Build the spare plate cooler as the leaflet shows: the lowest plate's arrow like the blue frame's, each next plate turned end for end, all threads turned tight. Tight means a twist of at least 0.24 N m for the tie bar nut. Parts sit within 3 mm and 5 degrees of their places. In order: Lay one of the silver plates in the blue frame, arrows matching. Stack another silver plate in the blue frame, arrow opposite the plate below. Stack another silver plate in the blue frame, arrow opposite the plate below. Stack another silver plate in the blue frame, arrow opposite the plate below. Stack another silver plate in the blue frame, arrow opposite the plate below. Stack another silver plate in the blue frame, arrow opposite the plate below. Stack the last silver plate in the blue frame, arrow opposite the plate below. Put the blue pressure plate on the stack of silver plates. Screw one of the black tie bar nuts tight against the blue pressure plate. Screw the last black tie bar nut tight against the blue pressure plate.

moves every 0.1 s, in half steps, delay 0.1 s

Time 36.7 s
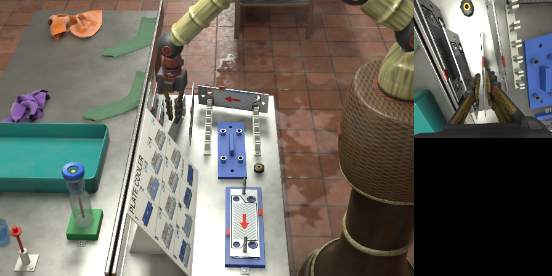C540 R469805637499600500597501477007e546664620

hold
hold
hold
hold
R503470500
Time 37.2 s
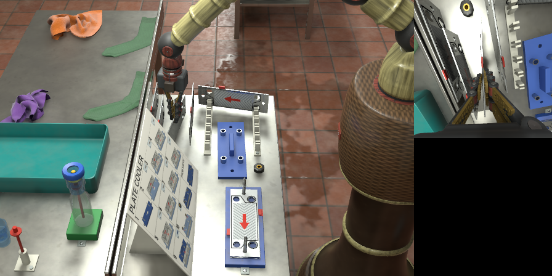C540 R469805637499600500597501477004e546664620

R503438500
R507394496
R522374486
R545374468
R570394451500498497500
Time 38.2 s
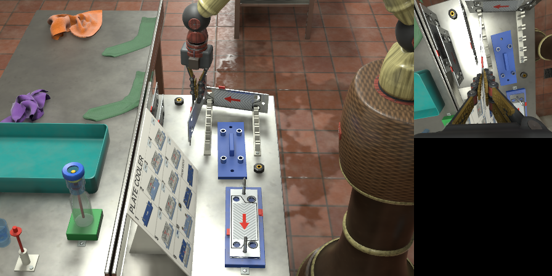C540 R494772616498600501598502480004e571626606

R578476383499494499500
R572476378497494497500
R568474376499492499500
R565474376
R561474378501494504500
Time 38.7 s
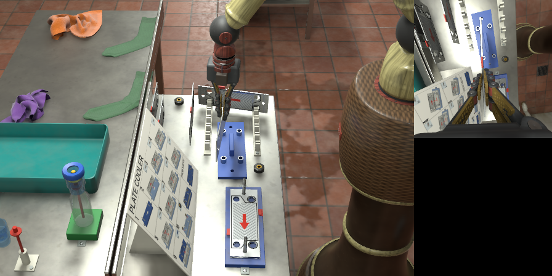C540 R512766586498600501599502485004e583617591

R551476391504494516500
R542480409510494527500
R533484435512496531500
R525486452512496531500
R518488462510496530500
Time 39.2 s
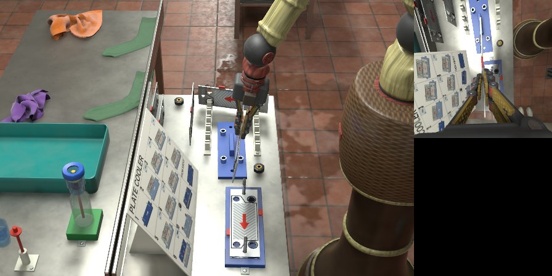C540 R522762562480598508597521490004e598611579

R517490466509496528500
R517490463509496531500
R521490459510496535500
R526490445513494544500
R530490432515490551500
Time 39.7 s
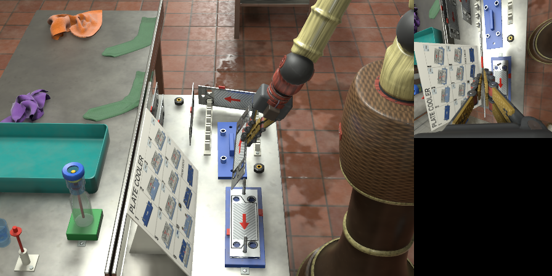C540 R526760552454587516588547497004e613617575

R535506419512488559500
R536532409506484568500
R530562418499484572500
R521586442492484568500
R512598470486486560500
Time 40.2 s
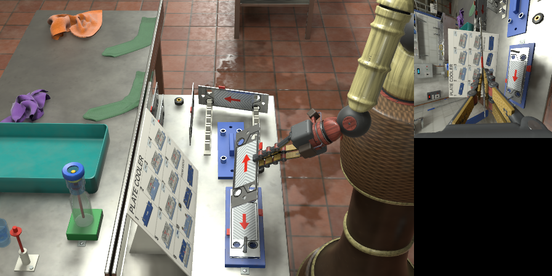C540 R534768531414549514550586508004e621646559

R508594491486488545500
R506582503488492533500
R503572506489496526500
R503572506492498520500
R503570506494500511500e464590440
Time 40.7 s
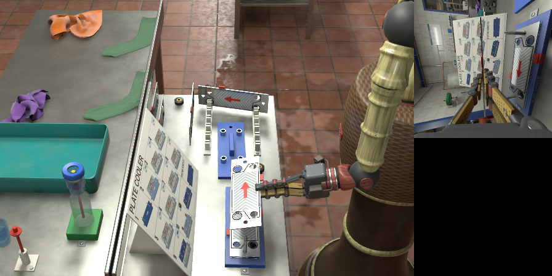C540 R535790528402518504518598501004e615678545

R503552506499500504500e465556444
R501526504e474526461
R501504504500500500500e490510485
Re496504496
hold
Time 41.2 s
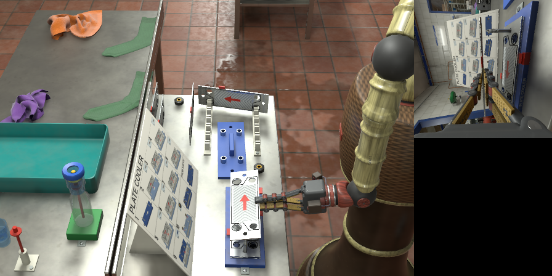C540 R535800528401515503515599499004e611685538

hold
hold
hold
hold
R501496504
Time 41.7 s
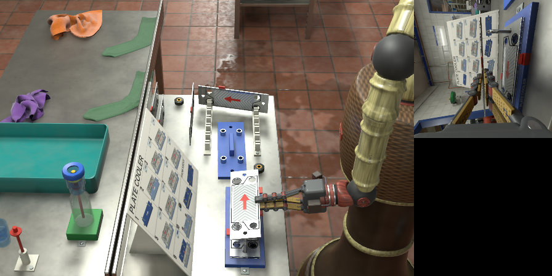C540 R535800528401515504515599499004e611685538

hold
R501496504
hold
hold
R503498503
R506506503e496510490
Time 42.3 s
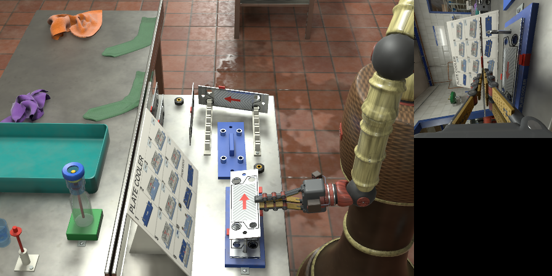C540 R535800529401515504515599499004e610685538

R507516501499500499500e491514483
R504524501e487518479
R503524500499498499500e486522480
R503534503500500497500
R503542503500500494500
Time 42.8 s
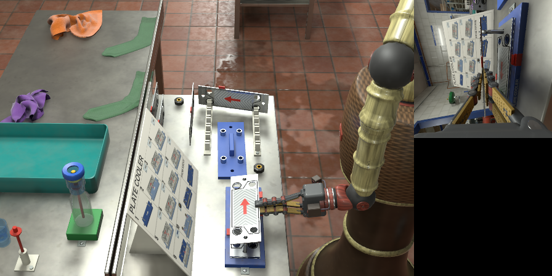C540 R535806529402517503517599499004e608690534

R501544501
R503540503499500496510
R503524503500500497506
R503510503
hold
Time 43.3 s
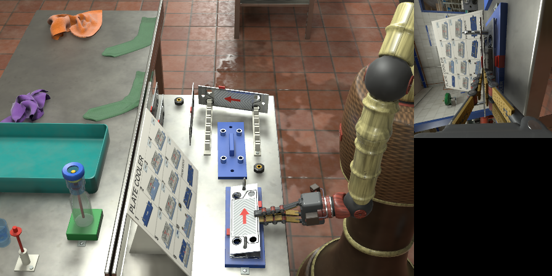C540 R535815529402520503520598499004e607697533

hold
hold
hold
hold
hold
R503494500498500484500
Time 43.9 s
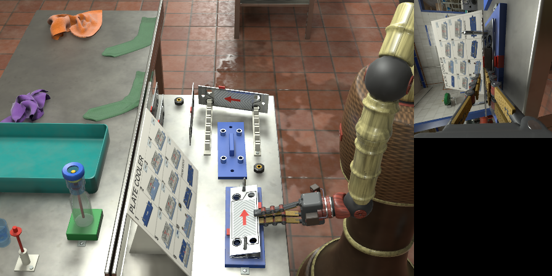C540 R535815529402520503520598499012e607697533

R506492500498500467500
R504488501497500455500
R504494504498500451500
R501498501498500448500
R500502500499502449500
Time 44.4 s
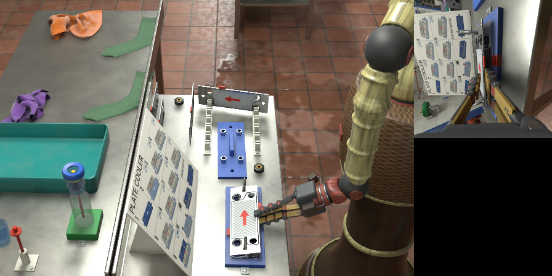C540 R536815529415553502553585498012e604674539

R503502500499502449500
R507496501497500452503
R501460507497500466500
R492422520498504482500
R468400547500516492500
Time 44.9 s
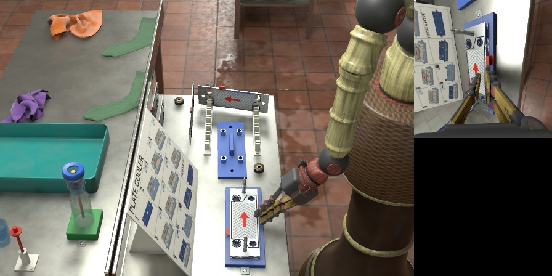C540 R535809530437578502578563496012e599654549

R448406573500532492503
R432428593497552489500
R427452597496568487500
R432472595494578486500
R439480588493580485500
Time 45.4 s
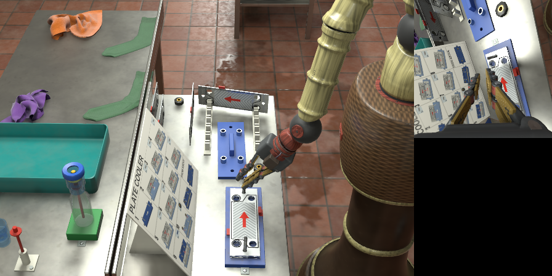C540 R520793551452584524574554460015e588639558

R441482588491584486500
R442484591490588487500
R437484598486592489500
R433482600483594492500
R432482601480594495500
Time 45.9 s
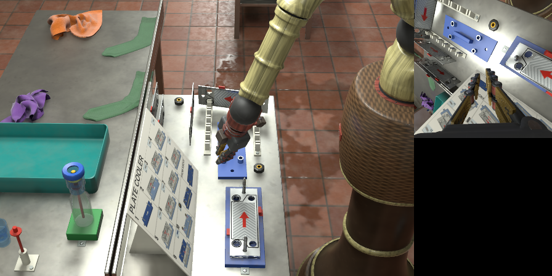C540 R504790574486592537529540413015e569639569

R432482598480596497500
R430482597480596500500
R430482597482594504500
R430482597482594510500
R430480597483594511500
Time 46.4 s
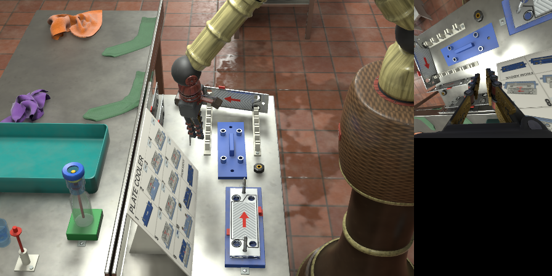C540 R486786598511597520453523415015e556646591

R429480598485594513500
R427482597487594516500
R425486600490594518500
R422494603495590520500
R423518601497574517500
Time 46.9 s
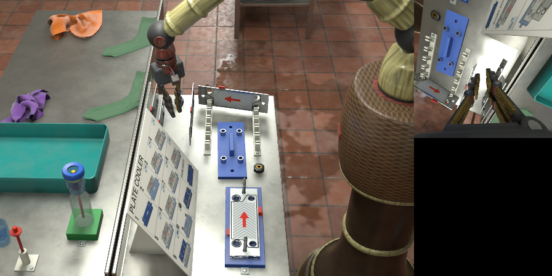C540 R466783623506600502403506475015e550654611

R432546593497556514500
R454566564500534508500
R476564533501516507500
R496542507
R503514497
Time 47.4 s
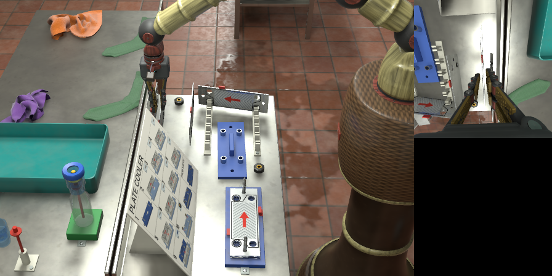C540 R456796638500600499400500504015e544670620

R504498496
hold
R503500500
hold
hold
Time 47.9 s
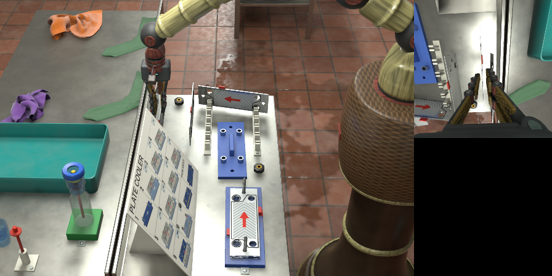C540 R456797637499600500400499504015e544670619

hold
hold
R506494497
hold
hold
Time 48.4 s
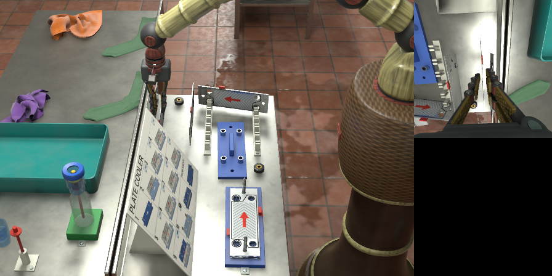C540 R456796637499600500400499503015e544669619

hold
R504514499501500499500
R504530499
R507542499
R503536500500500500485
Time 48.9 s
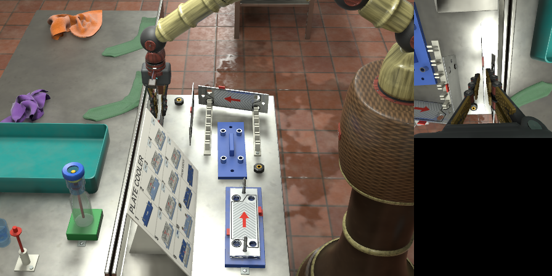C540 R456802637500600501400500503015e543673619

R504522501
R501508501
R504498501
hold
hold
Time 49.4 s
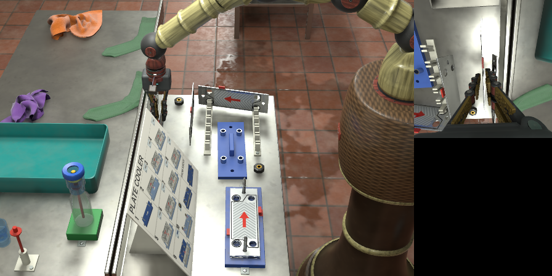C540 R456805637500600501400500503006e543676619

hold
hold
hold
hold
R503470500
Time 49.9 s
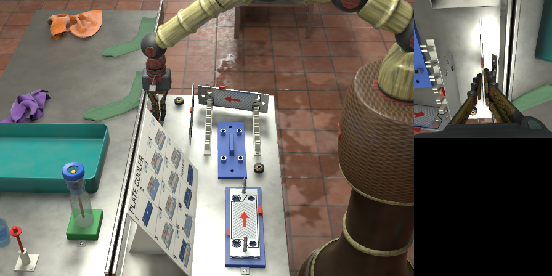C540 R456805637500600501400500503004e543676619

R504438499
R508396494
R525376486499498499500
R549380467499488493500
R576404448500476486500
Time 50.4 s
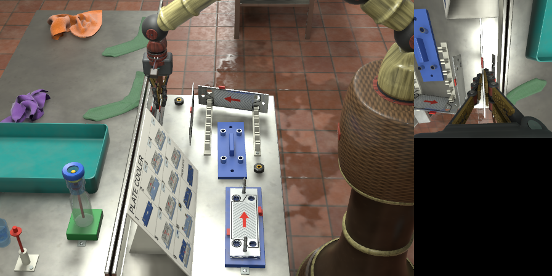C540 R461783634501600500400501501004e549657617

R600446430504458476500
R609478417507442467500
R609500406511430460500
R599504399515424459500
R591506393521420462500
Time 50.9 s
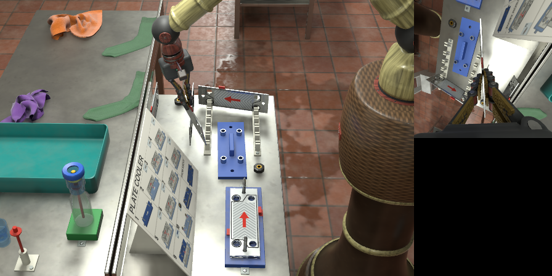C540 R485777613523596514415527455004e554647601

R587506389525418466500
R581504386532418470500
R578504383535420473500
R572506383538420478500
R568506385539420485500
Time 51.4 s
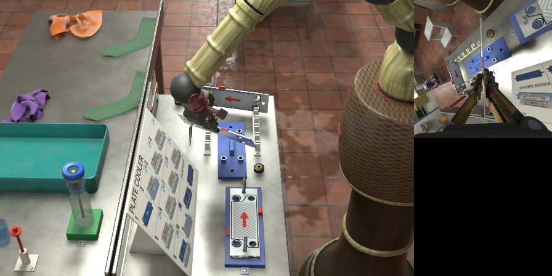C540 R504779584521580557470560426004e560648569

R565506385541420493500
R561504383541422498500
R560504382541422504500
R560506382541422507500
R560510379540422514500
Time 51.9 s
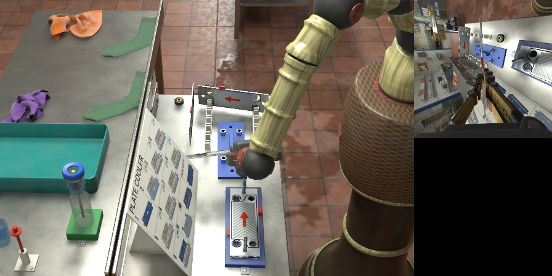C540 R519781554472553580516585450004e579654535

R558516381536424518500
R555534386530432521500
R550554395523444520500
R539584418514460514500e547616420
R529602445509476508500
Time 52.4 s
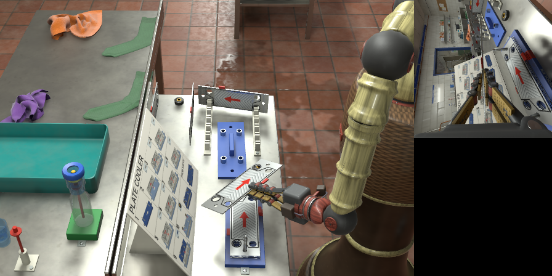C540 R532792525426526562520597483004e599674511

R514598474503488503500
R506580494
R501544504
R501516507
hold
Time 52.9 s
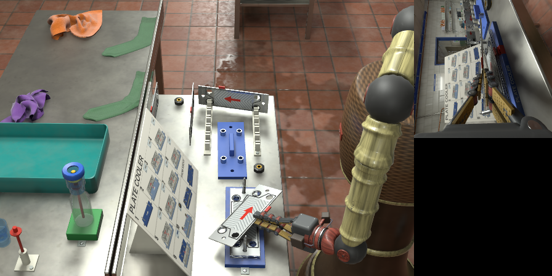C540 R534809521422524558519597485004e601691506

hold
hold
hold
hold
R501496504
R500496506500500503500
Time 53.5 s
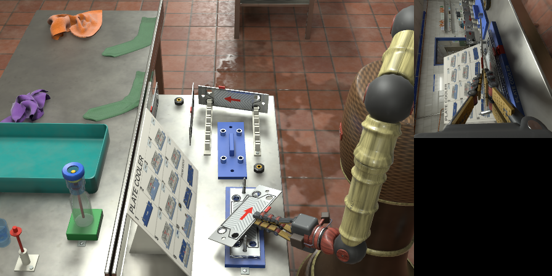C540 R534810521423525558520597485004e600691506

hold
hold
hold
R503506503
R504514504
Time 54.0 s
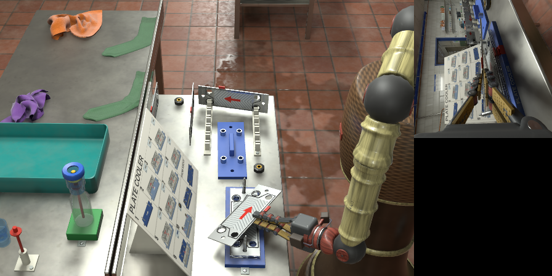C540 R534810522422524558519597485004e600692506

R504518504
R503514503501500499510
R501506501500500500508
R501500501
hold
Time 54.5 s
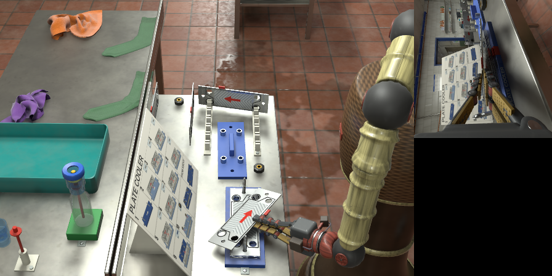C540 R534814522422524559519597485006e600695506

hold
hold
R501496501499500496500
R503494500489500486500
R503492500480500475500
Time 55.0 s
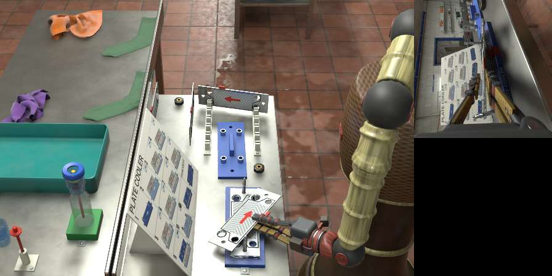C540 R534814522423528558522596483014e600693506

R501490501471500464500
R503492506468500458500
R503492503467502456500
R504494501467502456500
R501496499466502455500
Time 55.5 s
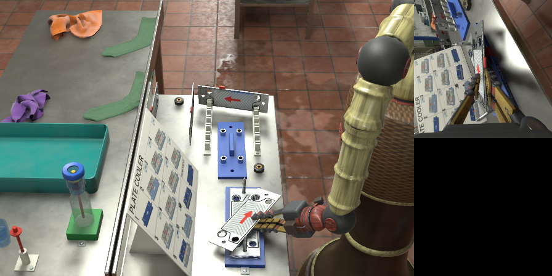C540 R534813522439565545552576460014e593667517

R500496500466500455500
R501490501468500458500
R504482501473500462540
R503470500473500465540
R500466503474500466540
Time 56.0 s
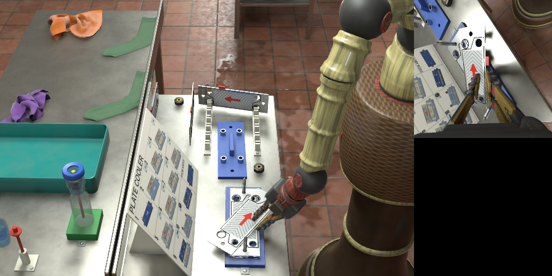C540 R534810522467591525573541445014e584649533

R490474510476502468540
R483490517477502469540
R476502519478500471540
R475506520480500472540
R476510521481500476540
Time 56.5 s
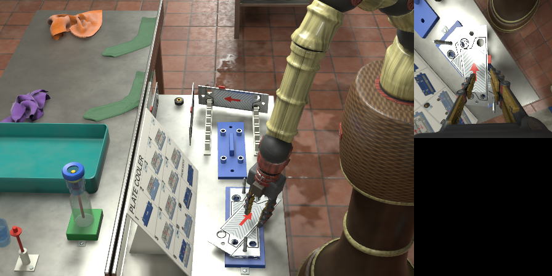C540 R529808525492599506579510440049e571643545

R472512526487500485540
R469512526493500493540
R479506519497500497540
R492500509499500499537
hold
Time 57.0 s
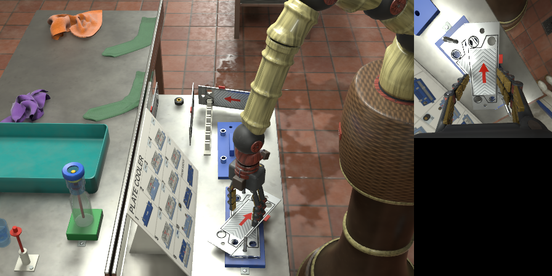C540 R523811530500600500579500439082e563646552

hold
hold
hold
hold
R504506501
R506514500
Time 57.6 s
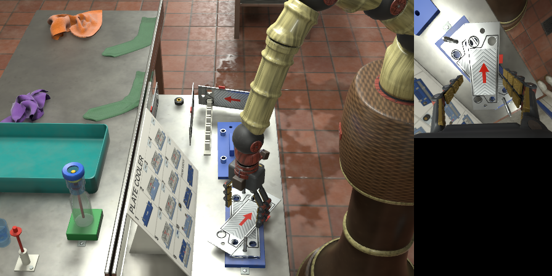C540 R523811530500600500579500439102e563646552

R507522501
R503518500500500500471
R504512501
R503504500
hold
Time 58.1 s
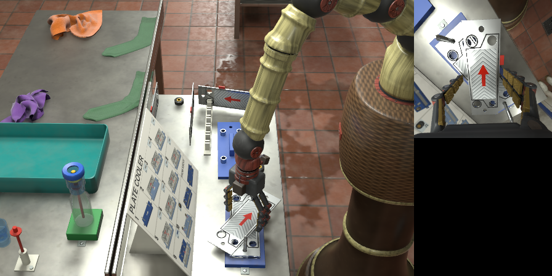C540 R524816530500600500579500439102e562650551

hold
hold
hold
hold
hold
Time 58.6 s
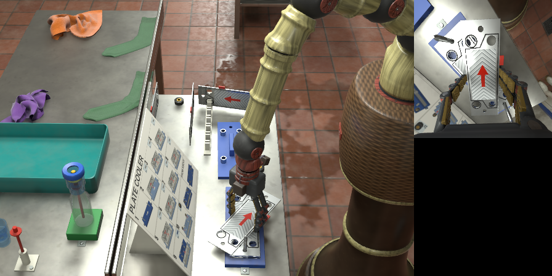C540 R524816530500600500579500439084e562650551

hold
R503468503500504500500
R503444503500512500500
R500436500499540501500
R503454503500572500500
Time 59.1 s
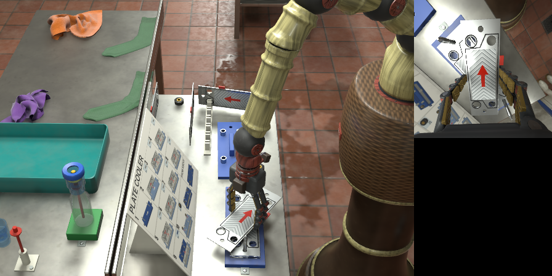C540 R524809530500600500576500435083e565644552

R501466501500592500500
R500474500500596500500
R500476500500596500500
R501476501500596500500
R503474503500596500500
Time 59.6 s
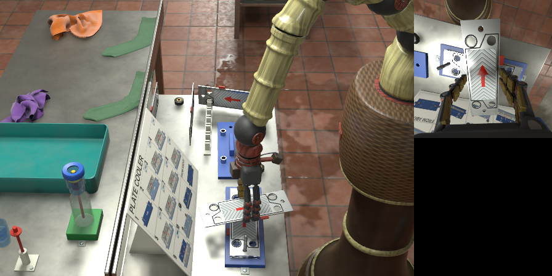C540 R524803530499600500507500400083e567639554

R503474503500596500500
R503474503500596500500
R501476501500596500500
R500476500500596500500
R500476503500596500500
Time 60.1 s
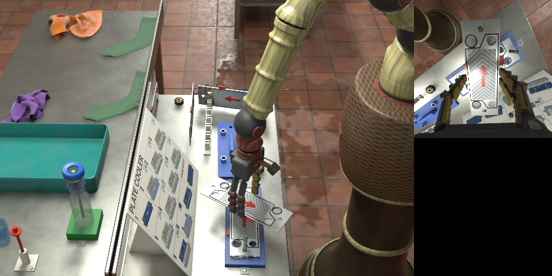C540 R524797530500600500430500429083e570636555

R500480503500594500500
R501488504499592501500
R500504503499576501500
R500516503500556500500
R501516501500530500500
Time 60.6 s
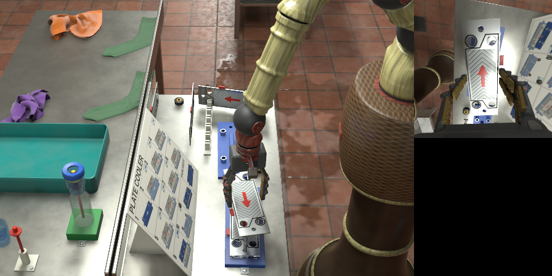C540 R523796530500600500400500495083e570636555

R501508501
hold
hold
hold
hold
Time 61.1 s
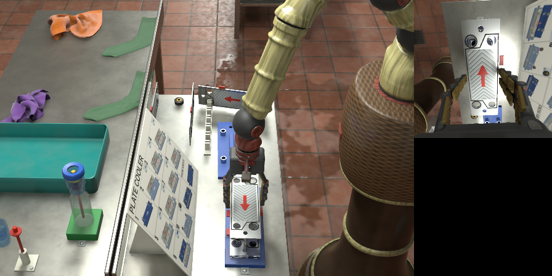C540 R523798530499600500400499504083e569637555

hold
R504508501
R504522501
R506530503
R501532501
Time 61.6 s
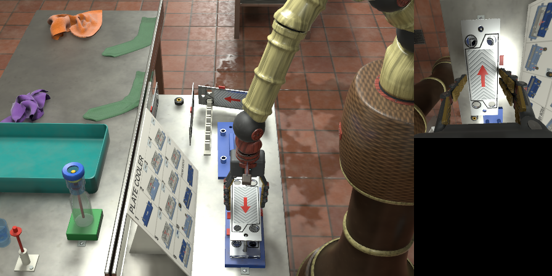C540 R523802530500600500400500504083e567640554

R501544501
R501556501
R503552503
R503536503500500500513
R503516503
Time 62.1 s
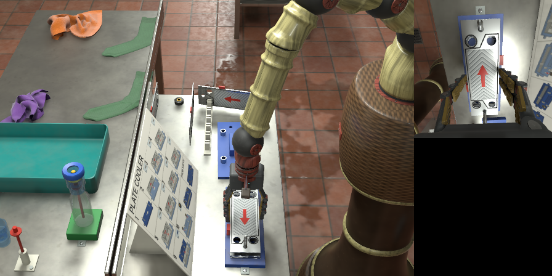C540 R523815530500600500400500504083e562650551

R504504501
hold
hold
R501498501
hold
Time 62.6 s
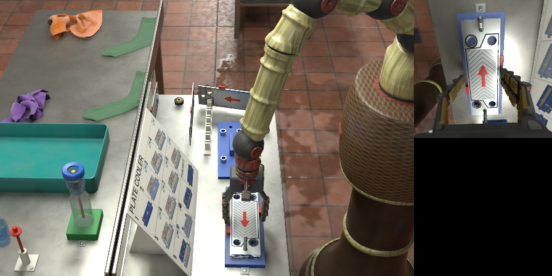C540 R524816530500600500400500504097e562651551

hold
hold
hold
R500466506499500501460
R497436514499500501460
R488408538500500500460
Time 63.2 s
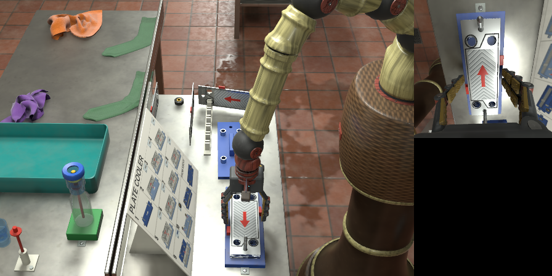C540 R523813530500600500400500504097e564646553

R482404569
R470420602
R463446623500502500460
R458474635500500500460
R456490636501500499460
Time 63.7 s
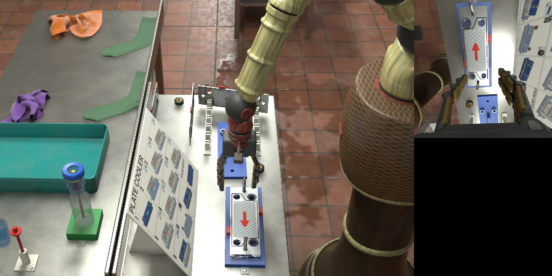C540 R516795552499600499400499504071e565633572

R458498638503500500460
R459498639503500500460
R459496639501500501465
R459498639
R458498640
